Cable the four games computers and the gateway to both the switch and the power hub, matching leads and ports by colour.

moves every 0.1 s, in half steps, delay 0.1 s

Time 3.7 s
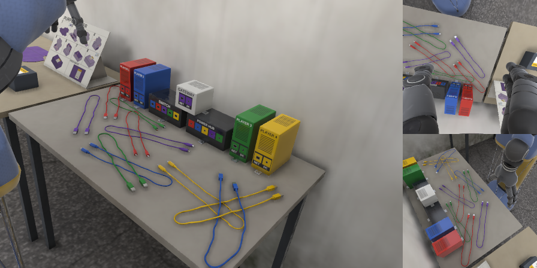C530 R385578550500600500417500555152t500408677i515590678m485590678e461466473

R498498499
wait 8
Rt500501500i500499500m500499500
R497494497t500509500i500491500m500491500
R497490497t500512500i500488500m500488500
Rt500511499i500489499m500489499
Rt500508499i500490499m500490499
Rt500507500i500489500m500489500
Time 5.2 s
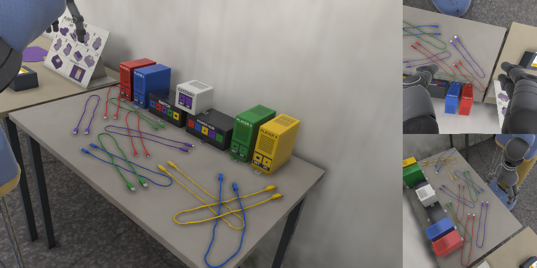C530 R385577550500600500417500555133t500421677i515577678m485577678e461465473

Rt500506500i500488500m500488500
R498498499t500506500i500488500m500488500
Rt500507500i500488500m500488500
Rt500508500i500488500m500488500
R497496497t500508500i500488500m500488500
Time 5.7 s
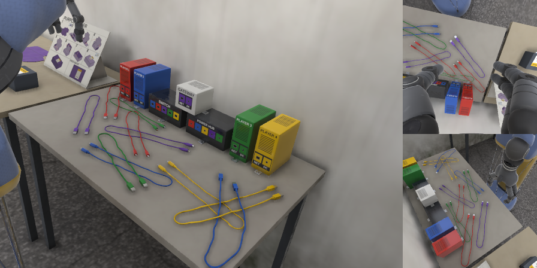C530 R385577550500600500417500555105t500431677i515559678m485559678e461465473

Rt500509500i500488498m500488498
Rt500509500i500488493m500488493
Rt500510500i500488488m500488488
Rt500510500i500487485m500487485
Rt500510498i500489489m500489489
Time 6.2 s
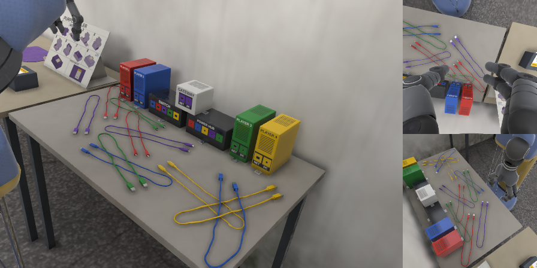C530 R385577550500600500417500555071t500445677i515539669m485539669e461465473

Rt500512491i500490494m500490494
Rt500512486i500491498m500491498
Rt500512484i500494499m500494499
Rt500510490i500494500m500494500
Rt500508495i500496500m500496500e499500504
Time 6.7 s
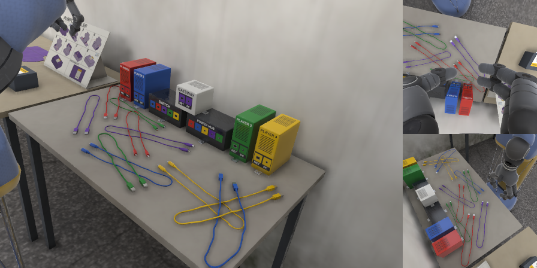C530 R385577550500600500417500555038t500464661i515525660m485525660e461465473

Rt500506499e500498506
R496500499t500505500e501496509
Rt500506501e503496509
Rt500504499i500498499m500498499e503494511
Rt500507497i500495498m500495498e503492511
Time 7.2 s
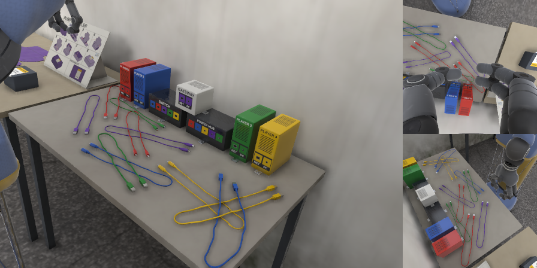C530 R385577550500600500417500555025t500474659i515522660m485522660e461464474

R499498497t500501499i500498499m500498499e505490512
Rt500505499i500497499m500497499e505490512
Rt500499502i500503501m500503501e504490514
Re504488514
Re503486516
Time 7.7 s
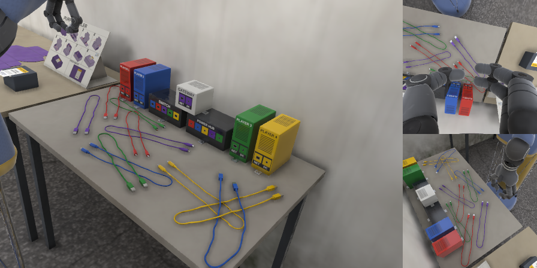C530 R385577550500600500417500555019t500478658i515520659m485520659e462460477

Re503486516
Re503486516
Re504486514
Re502486513
Re502488513
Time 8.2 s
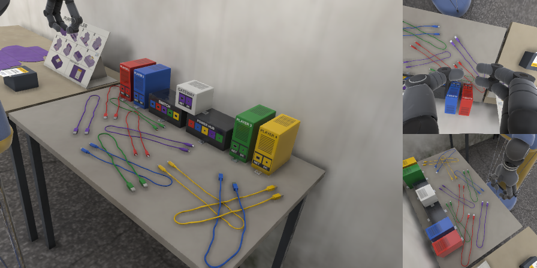C530 R385577550500600500417500555022t500477659i515521660m485521660e463455480

Re502488513
Re502488513
R497498497e502488513
Re500486513
Re500488513
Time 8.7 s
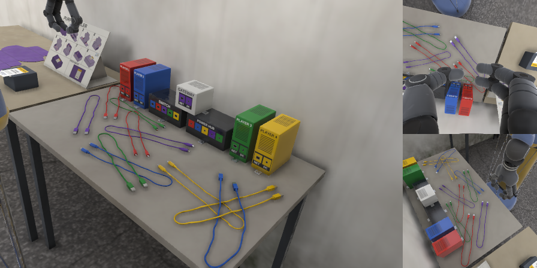C530 R385577550500600500417500555022t500477659i515522660m485522660e463451483

Re500488513
Re500486513
Re499488510
Re500492508
R499496497e502494507
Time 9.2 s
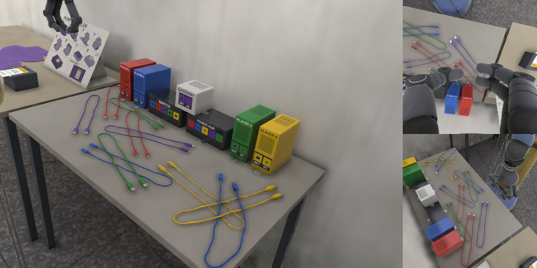C530 R385577550500600500417500555022t500477659i515522660m485522660e462447486

Re500494506
hold
Re501500504
hold
hold
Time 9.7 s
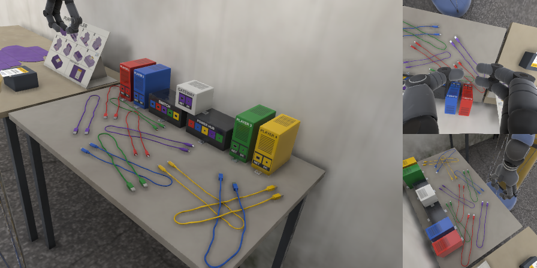C530 R385577550500600500417500555022t500477659i515522660m485522660e462445487

hold
hold
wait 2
R499496497
R503496497 B500500501
R508498496 B499501502
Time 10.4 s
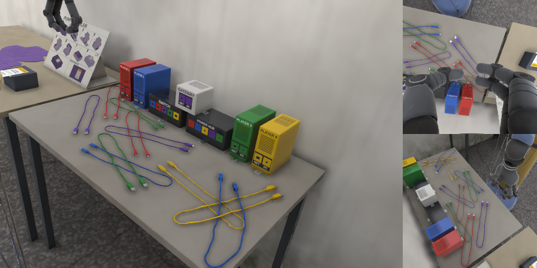C530 R385577550500600500417500555022t500477659i515522660m485522660e463445487

R512498495500502500500 B499502504
R516498495 B499503506
R520498496500504500500 B499504507
R526498496 B498505508
R533498494500504500500 B498505510
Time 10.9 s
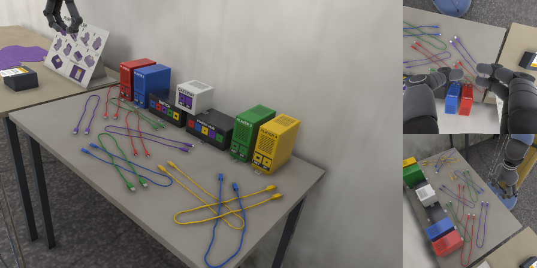C530 R385577550500600500417499556022t500477659i515522660m485522660e463445488

R538496493501504498500 B497505512
R543498490501506498500e531496487 B497506513
R547498490500506500500e536496484 B497507514
R550498488500506500500 B497508515
R555498490498506499500 B496509516
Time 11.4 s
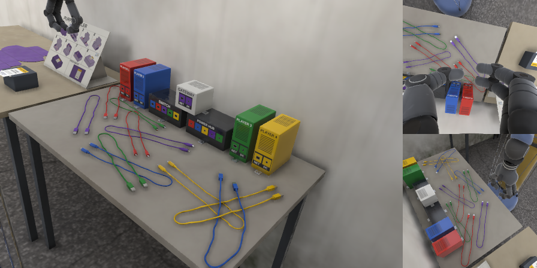C530 R386577550500600501417499555022t500477659i515522660m485522660e464444489

R558498489498508499500 B496509517
R562498488500508500500 B496509519
R566498485500508500500e552496474 B496510520
R570496484501508498500 B495511521
R571496487501508498500 B495511522
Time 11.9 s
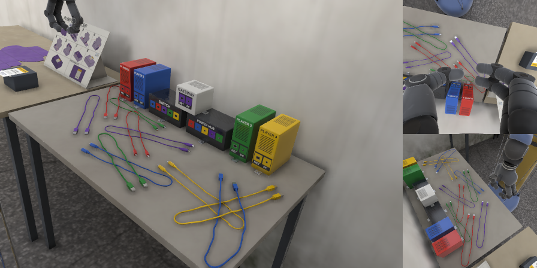C530 R386577550500600501417499556022t500477659i515522660m485522660e466443491

R574498485500508500500 B495511523
R578500485498510499500e562502469 B495512523
R581498483498510499500e560498469 B494512524
R581498483500510500500e561498467 B494512524
R583498482501510498500 B494513525
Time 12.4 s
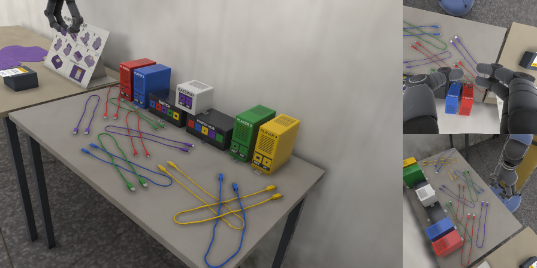C530 R386577550500600500417499555022t500477659i515522660m485522660e466442493

R585498483501510498500 B494513526
R585496483500510500500 B494513526
R587498483498510499500e567502460 B494513526
R588498481498510499500e563498459 B494513526
R585496483501512498500e563500459 B494513526
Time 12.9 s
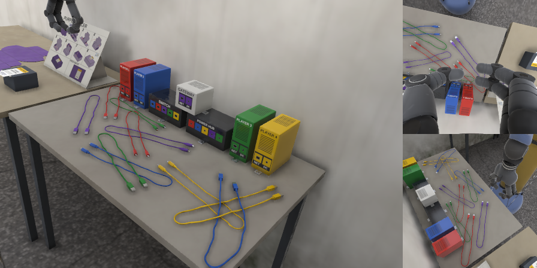C530 R386577550500600500417499555022t500477659i515522660m485522660e466442493

R585496483501512498500e566502458 B495513526
R586498481500510500500e564504457 B495513526
R585498483498510499500 B494513525
R583498484501510498500 B494513525
R581496483501510498500e559504458 B494512524
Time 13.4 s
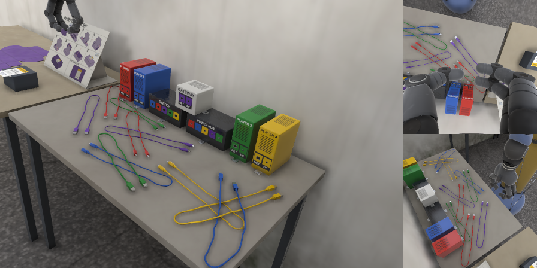C530 R386577550500600500417499556022t500477659i515522660m485522660e465441493

R579496483500510500500e557502457 B495512524
R578496485498508499500 B495512524
R576500484499508497500 B495512523
R572500485501508498500 B495511522
R568496484500510500500e552506460 B495510521
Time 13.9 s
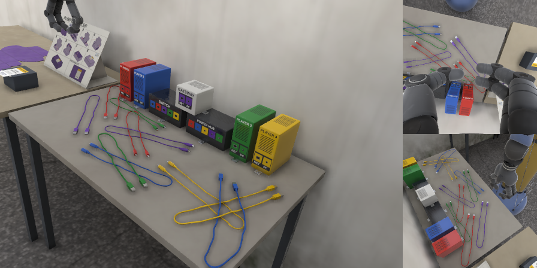C530 R386577550500600500417500555022t500477659i515522660m485522660e464442492

R567496485500508500500e548502461 B495510520
R565496487500508500500 B495510519
R559496487501508498500 B496509518
R554496488501506498500 B496509517
R551498491501506498500 B497508516
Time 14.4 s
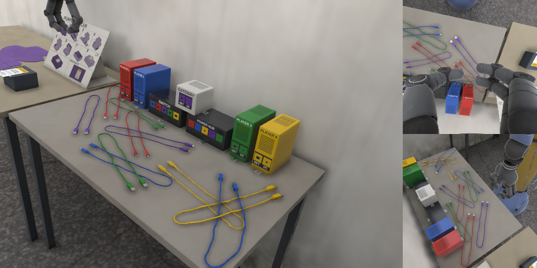C530 R386576550500600501417499556022t500477659i515522660m485522660e464443490

R547498490500506500500e532506472 B497507515
R543498490500506500500 B497506513
R538496491 B497506512
R533496489501504498500 B498506510
R526496491 B498505509
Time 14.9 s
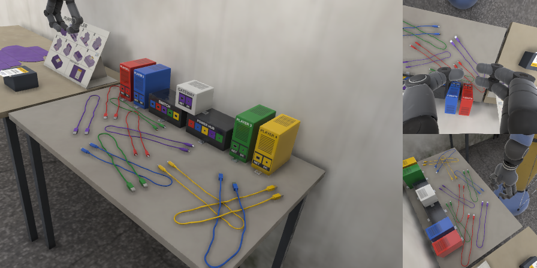C530 R386577550500600501416499555022t500477659i515522660m485522660e463444489

R521498494498504499500 B498504507
R518498495 B499503506
R514498496500502500500 B499502505
R508498496
hold
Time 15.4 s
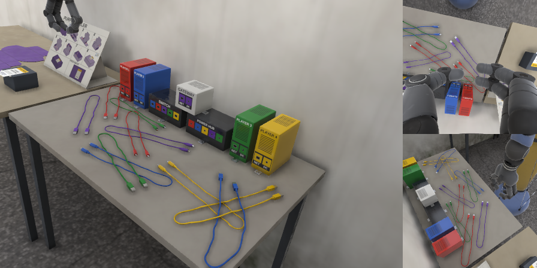C530 R385577550500600500417500555022t500477659i515522660m485522660e462445488

R499496496
hold
hold
R507504492e519526493
R520512483e534546484
